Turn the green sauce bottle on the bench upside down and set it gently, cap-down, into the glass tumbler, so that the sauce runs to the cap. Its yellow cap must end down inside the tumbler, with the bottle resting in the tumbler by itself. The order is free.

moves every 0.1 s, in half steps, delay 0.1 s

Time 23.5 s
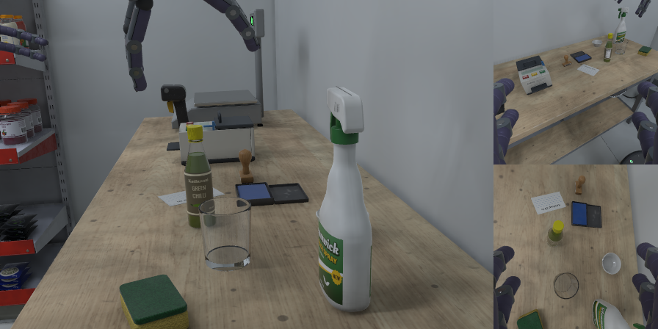C515 R480510436518585550595472512151t522413676i522587676m478587676r478413676e391438478 L352510565586540469462508408151t522588676i522412676m478412676r478588676e237567556

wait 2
R500502498498498498500
R500506498495494497500
R500510498495492493500e493492497
R501514496492488491500e489486494
R501516492488484488500e487488494
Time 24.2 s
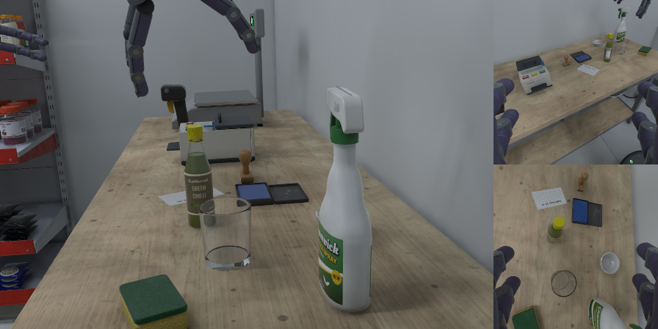C515 R481512435520586547593468519151t522413676i522587676m478587676r478413676e390437477 L352510565586540468462508408151t522588676i522412676m478412676r478588676e237567556

R499520492484480486500e483488497
R499522492481476485500e481486495
R501522492479474485500e481486495
R498524490477470483500e479484493
R498526490475466482500e475482494
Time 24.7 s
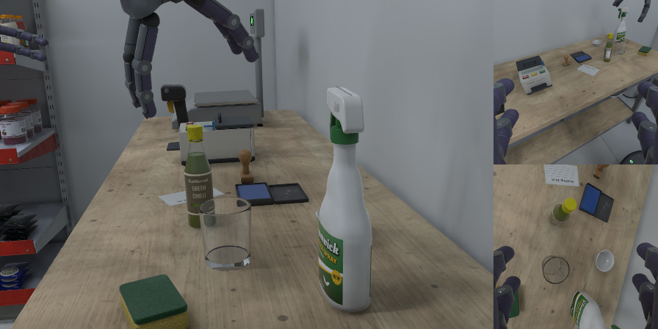C515 R481519432522590537579461547151t522413676i522587676m478587676r478413676e385433475 L352510565586540468462508408151t522588676i522412676m478412676r478588676e237567556

R500526488473464480500e474482492
R498524488471460480500e472482492
R498522488469456481500e470482491
R500520490465454481500e468482491
R500518490463452482500e466482491
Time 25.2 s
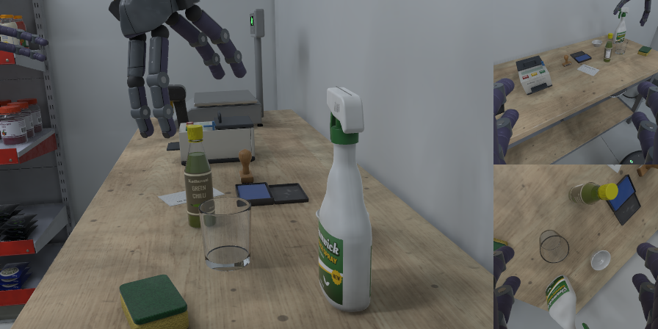C515 R481526428528594520545469584151t522413676i522587676m478587676r478413676e377428472 L352510565586540468462508408151t522588676i522412676m478412676r478588676e237567556

R500514490463452482500e466482489
R503510491461450484500e466482489
R503506491459450484500e466484489
R503502493459450484500e466486489
R505496495459450486500
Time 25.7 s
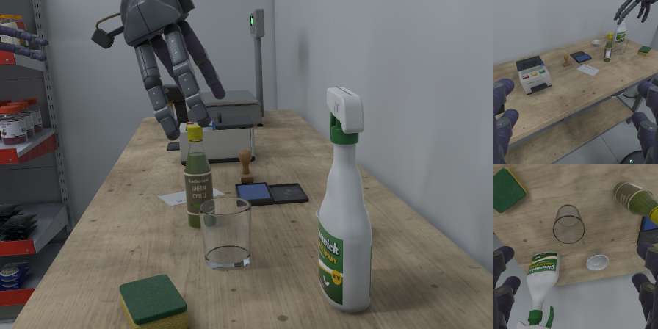C515 R482528425539592500495502600151t522413676i522587676m478587676r478413676e368423469 L352510565586540468462508408151t522588676i522412676m478412676r478588676e237567556

R505494495460452488500e470488487
R508492497460456488500
R508488499462458490500
R506484499462460490500
R506484501464464492500
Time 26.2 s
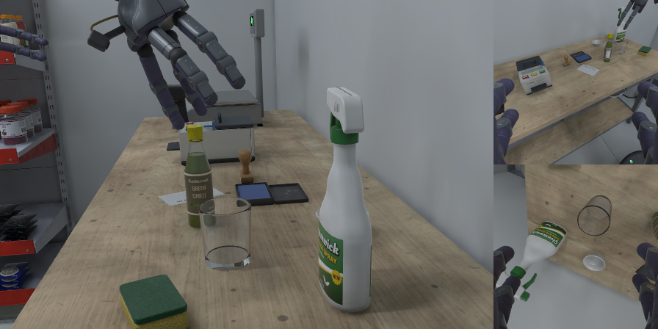C515 R485525424552584486457540581151t522413676i522587676m478587676r478413676e360420465 L352510565586540468462508408151t522588676i522412676m478412676r478588676e237567556

R507482503467468493500
R505482503468472493500
R505484503473474494500
R504486501479480495500
R502488502483484497500
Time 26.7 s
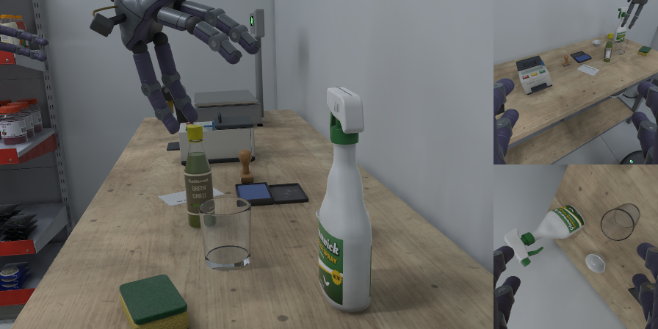C515 R487520424561576478442562552151t522413676i522587676m478587676r478413676e354418462 L352510565586540468462508408151t522588676i522412676m478412676r478588676e237567556

R502490502485488496500e490500500
R502494502491492497500e495502505
R500496502496496499500
hold
hold
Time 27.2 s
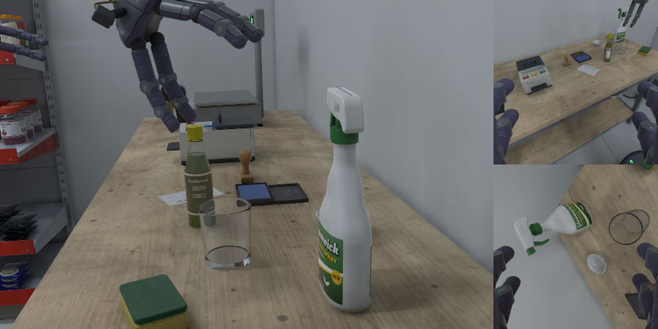C515 R487518425564573476440567543151t522413676i522587676m478587676r478413676e352418462 L352510565586540468462508408151t522588676i522412676m478412676r478588676e237567556

hold
R518498497499500504500t500507500i500494500m500494500r500506500e520504511
R536492494495498509500t500510501i500493501m500493501r500507501
R555490489492496515500t500508502i500488503m500488503r500512503
R571486487491494518500t500499499i500499499m500499499r500501499
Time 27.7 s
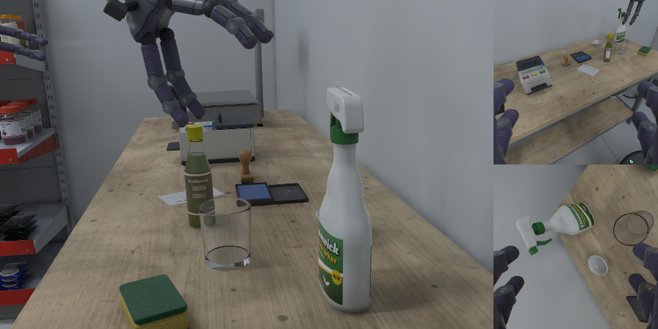C515 R492517424561575475436565540142t522420677i522581677m478581677r478419677e357419465 L352510565586540469463508408151t522588676i522412676m478412676r478588676e237567556

R575484486489494518500t500500499i500498499m500498499r500502499
R570484485488494516500i500500498m500500498
R555486489492496513500t500503499i500497499m500497499r500503499
R537490492495498509500t500503501i500496501m500496501r500504501
R517494495t500515502i500479503m500479503r500522503
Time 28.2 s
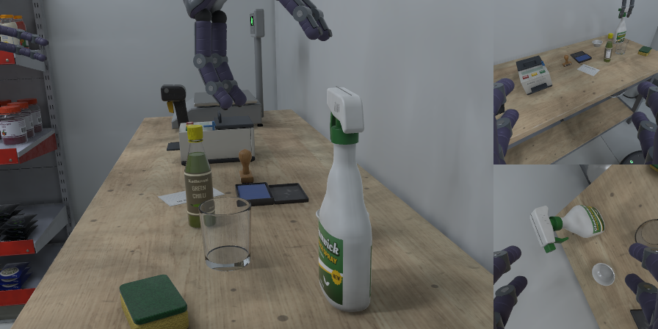C515 R511514420549582471424557531134t522423676i522576676m478576676r478424676e380429473 L352510565586540469463508408151t522588676i522412676m478412676r478588676e237567556

Rt500502500i500499500m500499500r500501500
Rt500505501i500491501m500492501r500508501
Rt500493499i500510498m500510498r500489498
Rt500496499r500493498
Re501512518
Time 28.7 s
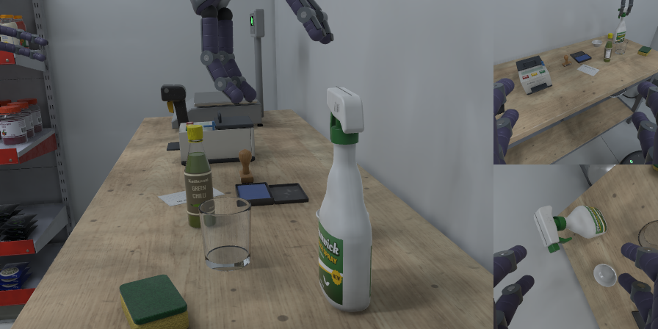C515 R511513420549582471424557531124t522427677i522570677m478570677r478430677e380429473 L352510565586540468462508408151t522588676i522412676m478412676r478588676e237567556

Re506526536
R500500502498500500500e507534541
R500500502e507536543
Re509540543
Re511542541
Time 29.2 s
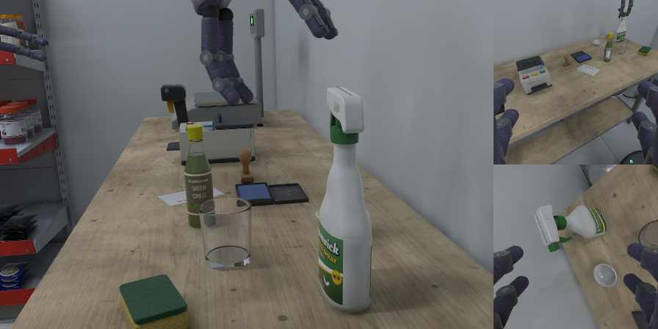C515 R511513420549582470424557531131t522424676i522575676m478575676r478425676e382439484 L352510565586540469462508408151t522588676i522412676m478412676r478588676e237567556

R500500498e511546541
Re512548539
Re512550537
Re514554534
Re515556532
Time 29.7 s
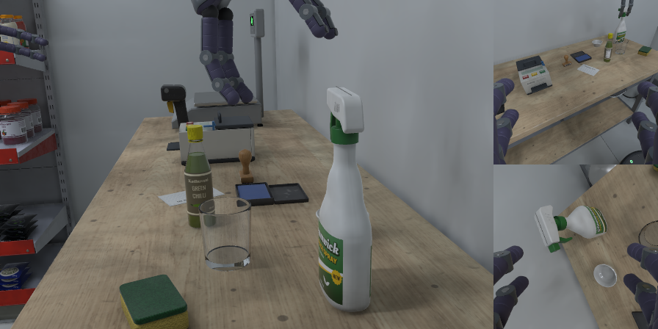C515 R511513420549582470424557531131t522424676i522575676m478575676r478425676e385452495 L352510565586540469463508408151t522588676i522412676m478412676r478588676e237567556

Re517558530
Re517560528
R500500500e518562523
Re519564519
Re519566517
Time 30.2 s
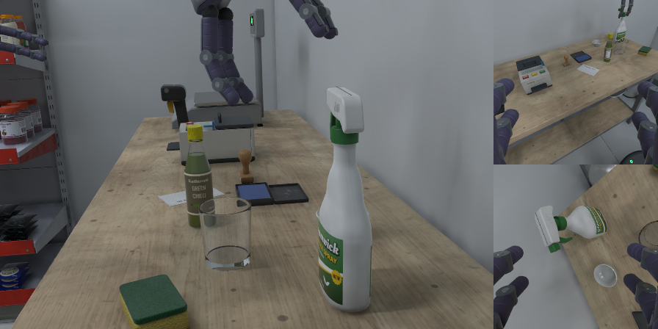C515 R511513420549582470424557531131t522424676i522575676m478575676r478425676e390469502 L352510565586540469462508408151t522588676i522412676m478412676r478588676e237567556

Re520566513
Re522568509
Re521566505
Re522570500
Re524572496
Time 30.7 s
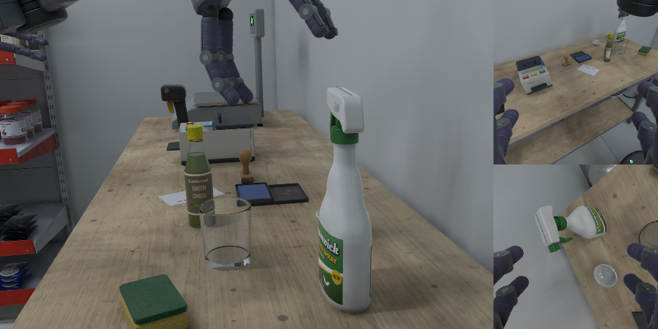C515 R511513420549582470424557531131t522424676i522575676m478575676r478425676e396488504 L352510565586540469462508408151t522588676i522412676m478412676r478588676e237567556

Re523568492
Re524564488
Re525568482
Re525570478
Re523562476
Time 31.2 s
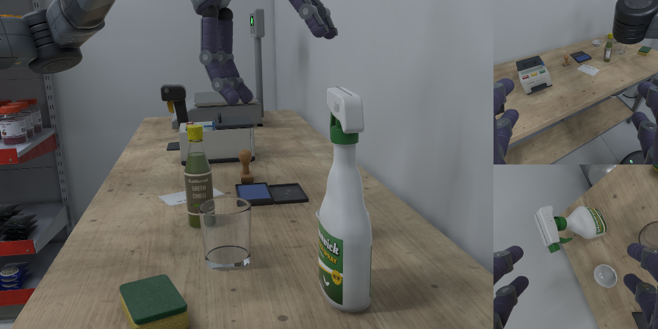C515 R511513420549582470424557531131t522424676i522575676m478575676r478425676e401504501 L352510565586540468462508408151t522588676i522412676m478412676r478588676e237567556

R500500498e522564472
Re525564466
Re524560462
Re524558458
Re521554456
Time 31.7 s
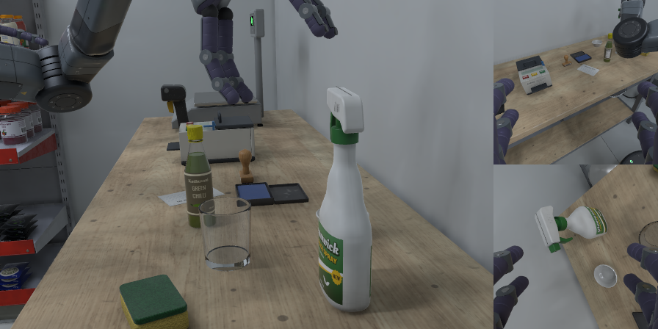C515 R511513420549582470424557531131t522424676i522575676m478575676r478425676e409525490 L352510565586540468462508408151t522588676i522412676m478412676r478588676e237567556

R500500500
hold
Re503502495
hold
hold
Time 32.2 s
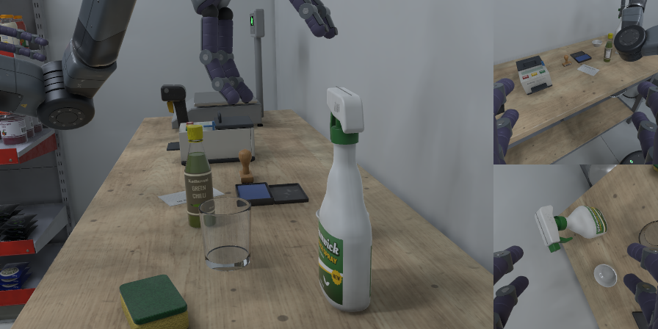C515 R511513420549582470424557531131t522424676i522575676m478575676r478425676e410529487 L352510565586540468462508408151t522588676i522412676m478412676r478588676e237567556

R483504511494496501500t500505500i500498500m500498500r500503500
R466504526485494505500t500513500i500490500m500490500r500511500
R452504540477490506500t500513500i500489500m500489500r500513500
R443504550471488507500i500489500m500489500r500513500
R445506551469486507500t500504500i500489500m500489500r500513500
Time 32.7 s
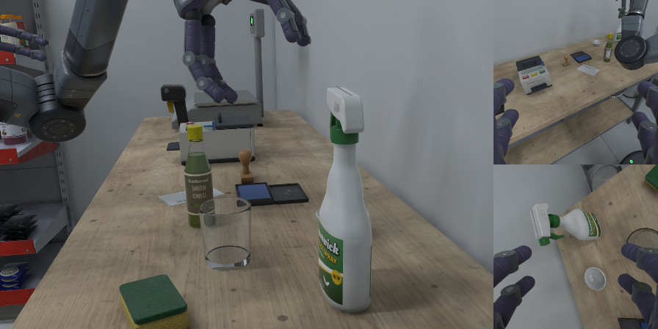C515 R501514428549578461420558515108t522437676i522565676m478565676r478437676e401539491 L352510565586540469462508408151t522588676i522412676m478412676r478588676e237567556

R449508549469484507500t500503500i500489500m500489500r500506500e442560503
R453510548469484507500t500504500i500496500m500496500r500505500
R455510548469484507500t500507500i500496500m500496500r500504500
R457510549469484507500t500499500i500496500m500496500r500505500
R459510549468482505500t500508500i500481498m500481498r500519499
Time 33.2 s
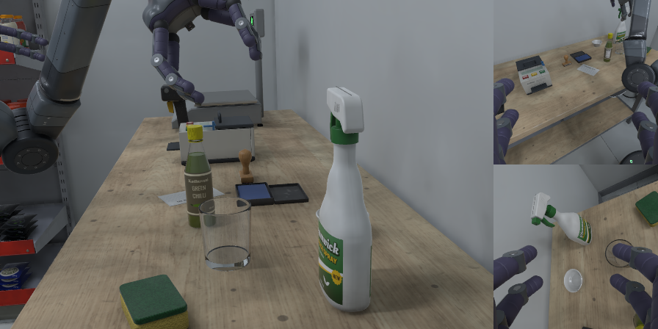C515 R488516441553566447417554485092t522443676i522555676m478555676r478446676e383554491 L352510565586540468462508408151t522588676i522412676m478412676r478588676e237567556

R461512545468482505500t500503500i500498500m500498500r500501500e447556472
R462514543470482505500t500504500e463566447
R465518544470482505500t500501500e461562445
R464520542470482503500e449550458
R464522542470480503500e452548451
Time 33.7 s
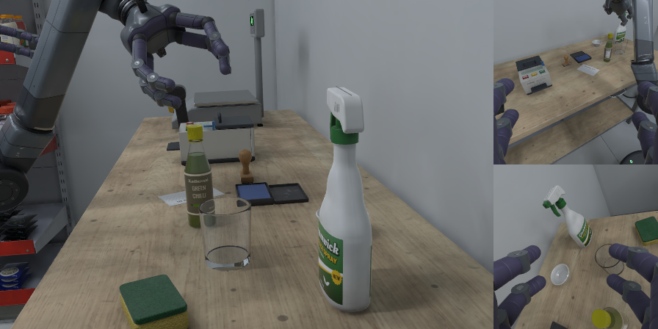C515 R479519452561552440421544458086t522447676i522552676m478552676r478448676e372568481 L352510565586540468462508408151t522588676i522412676m478412676r478588676e237567556

R464526542470480503500e468552428
R466530540472480504500e468548424
R468536538472478504500e467542422
R467542536472478502500e459538420
R465550536472478502500e449532423
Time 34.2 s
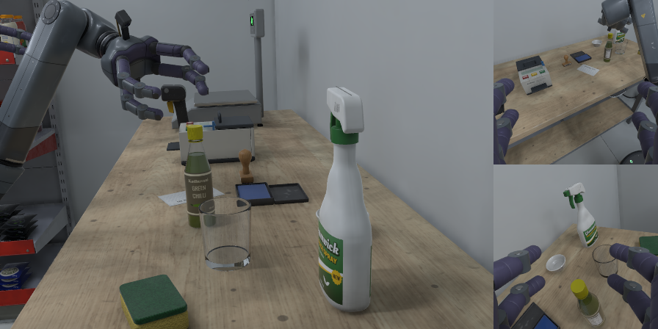C515 R469527463572536441431526432086t522448676i522552676m478552676r478448676e361581463 L352510565586540468462508408151t522588676i522412676m478412676r478588676e237567556

R463560534472478502500e440526418
R462572530474478502500e437520409
R465586524478478502500e436512401
R466596518482478501500e439506398
R469598509486482500500e446498405
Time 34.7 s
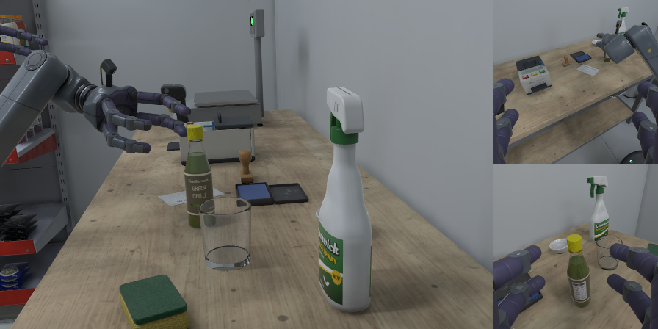C515 R459547472584524451448506415086t522448676i522552676m478552676r478448676e344588438 L352510565586540468462508408151t522588676i522412676m478412676r478588676e237567556

R474594502492486501500e455492420
R484574499496490501500
R489550498498494500500
R495526497
R498508498
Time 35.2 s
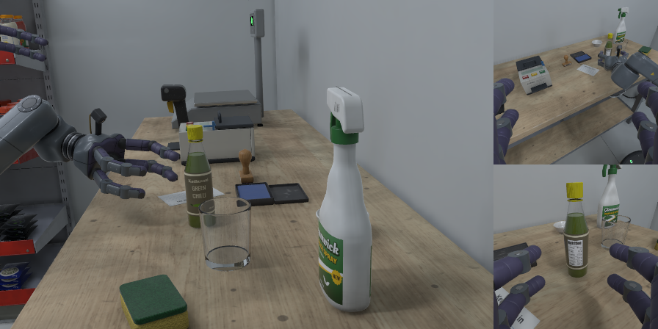C515 R454567473589520459458501409086t522448676i522552676m478552676r478448676e333586417 L352510565586540468462508408151t522588676i522412676m478412676r478588676e237567556

hold
hold
hold
hold
R512508496t500502500i500497500m500497500r500503500
R521516491t500507499i500490499m500490499r500510499
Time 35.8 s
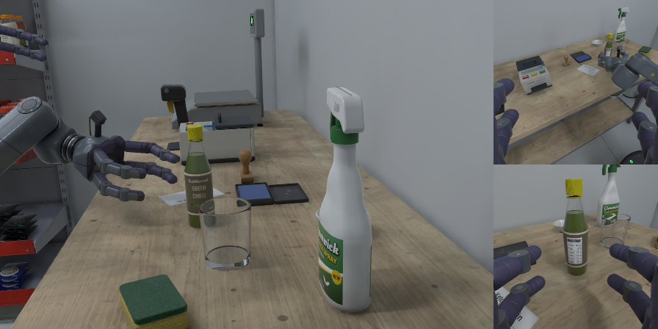C515 R454567473589521458457501410086t522448676i522552676m478552676r478448676e333586417 L352510565586540468462508408151t522588676i522412676m478412676r478588676e237567556

R532520485t500502500i500498500m500498500r500503500
R542522481t500511499i500486499m500486499r500515499
R549520478t500503500i500499500m500499500r500501500
R552516473498500502500t500506500i500491499m500491499r500509500
R549510476t500501501i500501501m500501501r500498501e526502498
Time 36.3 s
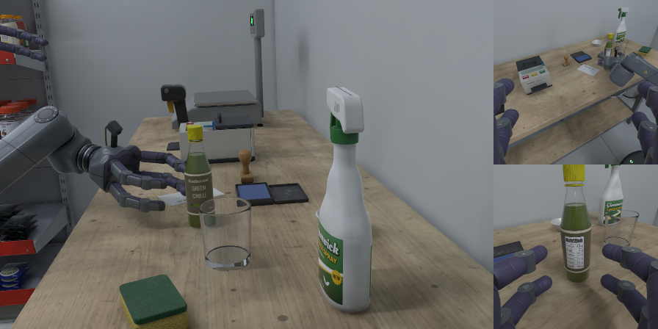C515 R463573468588521458457501410065t522457675i522542676m478542676r478459675e336586417 L352510565586540469462508408151t522588676i522412676m478412676r478588676e237567556

R540504482500500500500t500504501i500498501m500498501r500502501e524502496
R530502485t500504500i500495500m500495500r500505500
R518502489t500502500i500498500m500498500r500501500
R509500494
hold
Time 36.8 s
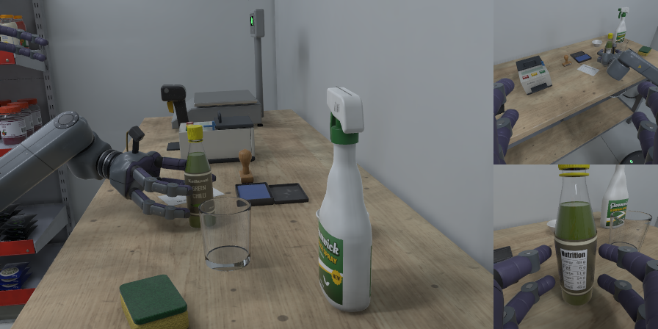C515 R474574463588521458457500410058t522461676i522538676m478538676r478462676e341587417 L352510565586540469462508408151t522588676i522412676m478412676r478588676e237567556

hold
Rt500505500i500495500m500495500r500504500
Rr500505500
Rt500505500i500495500m500495500
Rt500505500i500495500m500495500r500505500
Rt500505500i500495500m500495500r500505500
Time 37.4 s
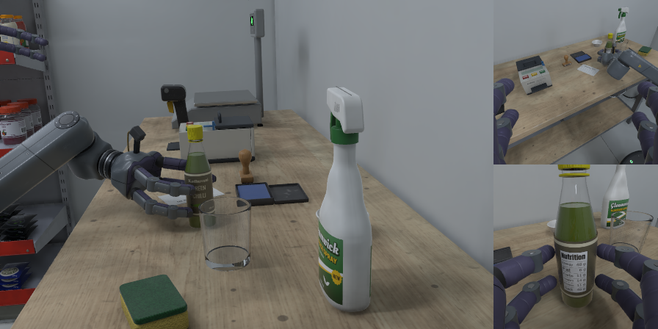C515 R474574463588521458457500410050t522465676i522535676m478535676r478465676e341587417 L352510565586540468462508408151t522588676i522412676m478412676r478588676e237567556

Rt500505500i500499500m500495500r500505500
Rt500501500m500499500r500505500
Rt500506498i500492498m500492498r500507498
Rt500517494i500475492m500476492r500521493
Rt500526490i500461485m500462485r500535486
Rt500529489i500458482m500459482r500539483
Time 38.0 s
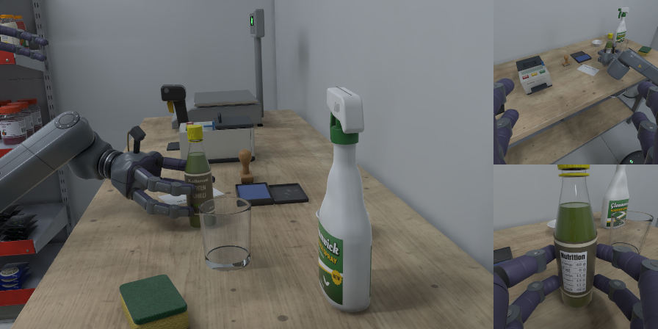C515 R474574463588521458457500410042t522470676i522531676m478530676r478471675e341587417 L352510565586540468462508408151t522588676i522412676m478412676r478588676e237567556

Rt500528489i500461483
Rm500462483
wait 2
R500480498
R501456496502502500500
R505428491515506492500
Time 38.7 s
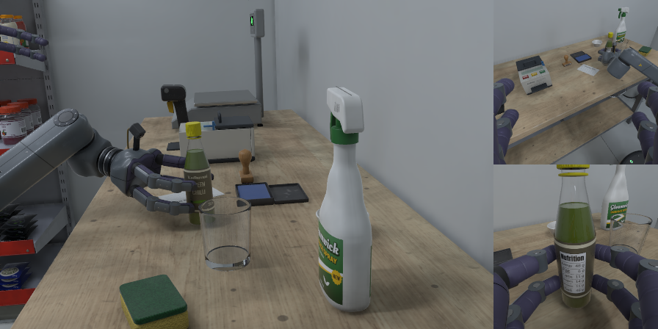C515 R474571463588521458457500410037t522472675i522528675m478527675r478473675e341587417 L352510565586540468462508408151t522588676i522412676m478412676r478588676e237567556

R507410483530510483500e517504530
R510414476544516473500e516504538
R514426471557522465500e512504547
R514440471561524462500e508502547
R514450471560524460500e507500543
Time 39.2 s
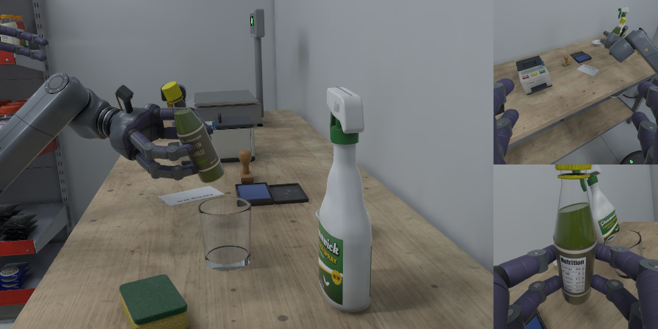C515 R477550457586519453450544426037t522472675i522528675m478527675r478473675e345588427 L352510565586540469462508408151t522588676i522412676m478412676r478588676e237567556

R512456474560522458500e506500539
R512460472560522456500e506498538
R514464471560520456500e506498536
R514468471558520454500e507498533
R514472473557520452500e509498531
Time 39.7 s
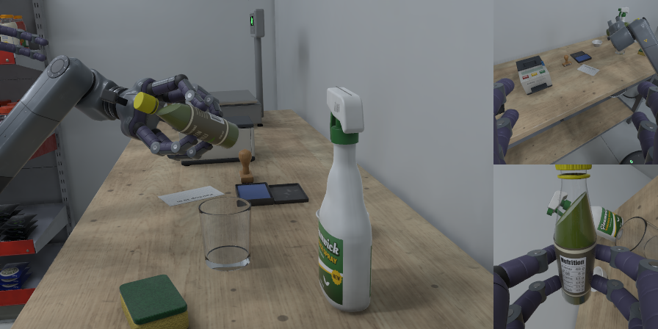C515 R481539449582515445468592477037t522472675i522528675m478527675r478473675e347588438 L352510565586540469462508408151t522588676i522412676m478412676r478588676e237567556

R514474471557518452500e511496531
R512474472555518453500e511496529
R514476471555518451500e514494526
R513480470555516451500e514494524
R513480470555514449500e514496522
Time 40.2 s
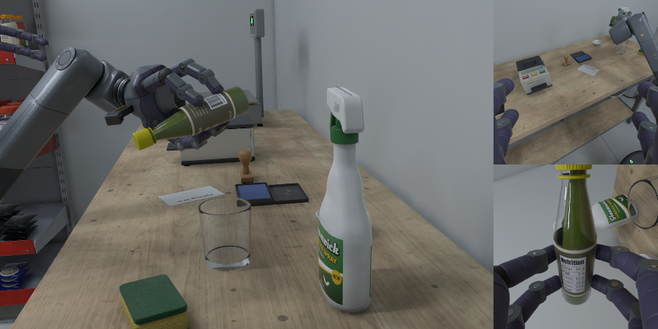C515 R485532440577510437515593532037t522472675i522528675m478527675r478473675e350586447 L352510565586540469462508408151t522588676i522412676m478412676r478588676e237567556

R515480467554514447500e515496520
R517484465552516447500e517494518
R517486465552514445500e519494515
R516486463550512445500e518496513
R520490458548512446500e520496509
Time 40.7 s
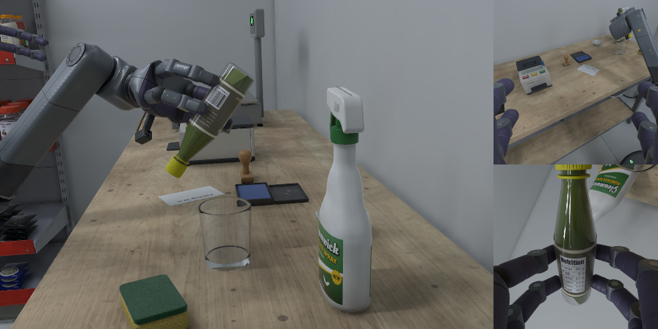C515 R490527429571505430563540566037t522472675i522528675m478527675r478473675e356585453 L352510565586540469462508408151t522588676i522412676m478412676r478588676e237567556

R521496456544510448500e519496505
R519502456532508462500e514500500
R516506463519504479500
R509504478509502491500
hold
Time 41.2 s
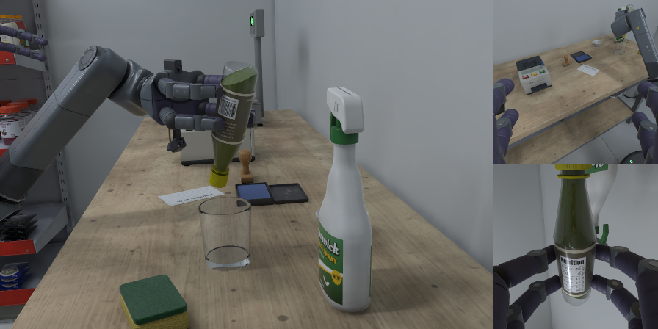C515 R495528419567503426574501567037t522472675i522528675m478527675r478473675e360584453 L352510565586540468462508408151t522588676i522412676m478412676r478588676e237567556

hold
hold
R498498500
hold
hold
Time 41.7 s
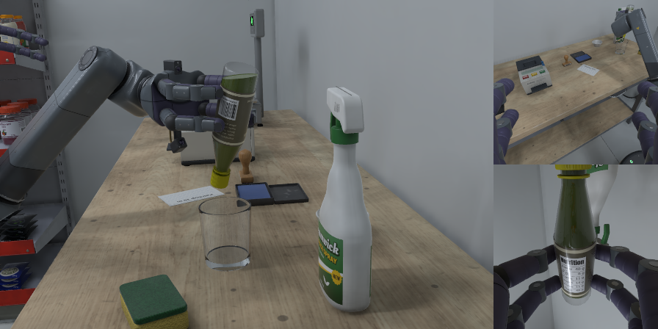C515 R494528419567503426574501567037t522472675i522528675m478527675r478473675e360584453 L352510565586540468462508408151t522588676i522412676m478412676r478588676e237567556

R498496500
hold
hold
hold
R501508496497500496500
R503520495493498493500
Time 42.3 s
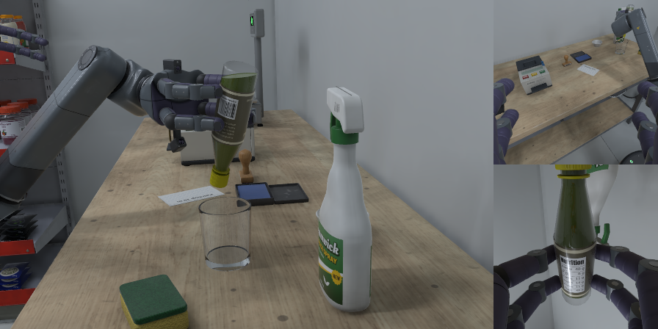C515 R494527419567502426574501567037t522472675i522528675m478527675r478473675e360584453 L352510565586540468462508408151t522588676i522412676m478412676r478588676e237567556

R500536498491498491500
R494550503491500491500
R493558507
R493560507e473504480
R495558507500500498500
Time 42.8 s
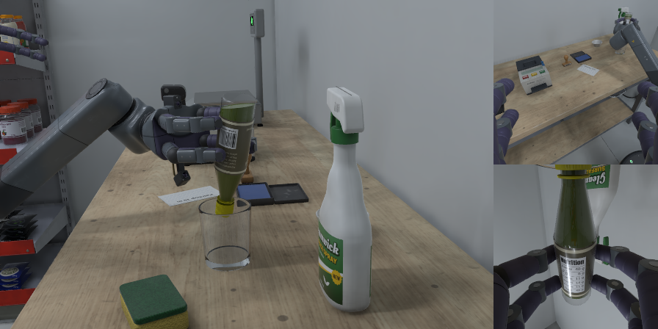C515 R493542420568493427573501568037t522472675i522528675m478527675r478473675e350587446 L352510565586540468462508408151t522588676i522412676m478412676r478588676e237567556

R497550505
R496542503
R496532503
R498522502500500502500
R498512500
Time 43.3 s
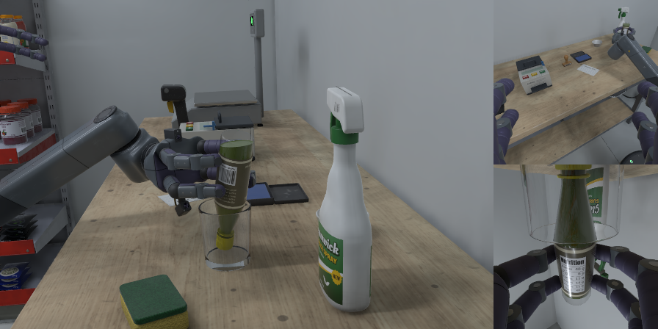C515 R493552421568493427573501568037t522472675i522528675m478527675r478473675e347587444 L352510565586540468462508408151t522588676i522412676m478412676r478588676e237567556

R498508500
R498508500
hold
hold
hold
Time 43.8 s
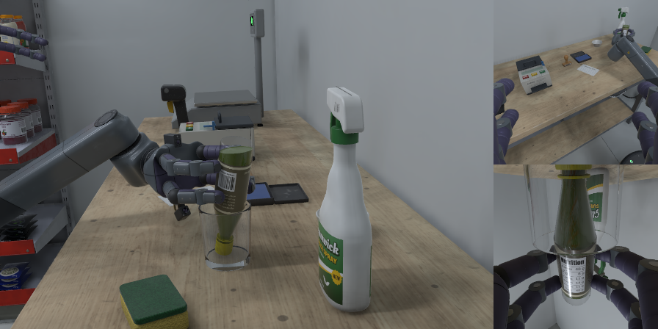C515 R492554421568493427573501568037t522472675i522528675m478527675r478473675e346587443 L352510565586540468462508408151t522588676i522412676m478412676r478588676e237567556

R502504500t500520493i500471489m500471488r500528489
Rt500507498i500490497m500490497r500510497
Rt500499500i500501500m500501500r500499500
Rt500498500i500502500m500502500r500498500
Rt500497500i500502500m500502500r500498500
Rt500497500i500503500m500503500r500497500
Rt500493500i500507500m500509500r500492500
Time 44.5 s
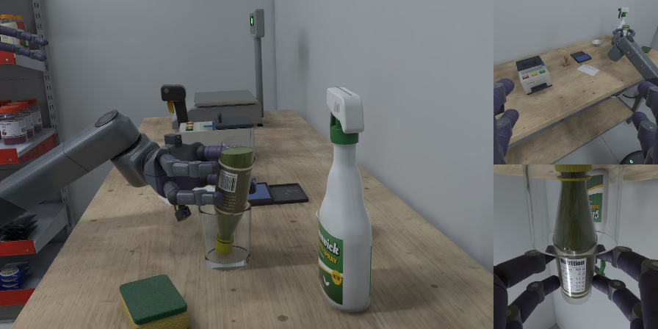C515 R493554421568493427573501568044t522468676i522532675m478531676r478469675e346587443 L352510565586540468462508408151t522588676i522412676m478412676r478588676e237567556

Rt500493500i500507500m500508500r500492500
Rt500496500i500504500
Rm500502500r500498500
R498498502t500497500i500503500m500503500r500497500
R489496510e495502497
